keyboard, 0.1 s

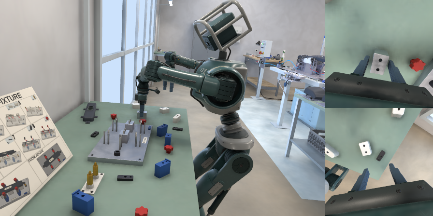R 61 343 1652, 0 100 -1, -59 1 81, 58. L -87 451 1434, 0 100 0, 1 0 -100, 54. Base. Camera 482, 2 28 96, 100 -7 0

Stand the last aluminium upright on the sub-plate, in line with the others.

L> f1 x39
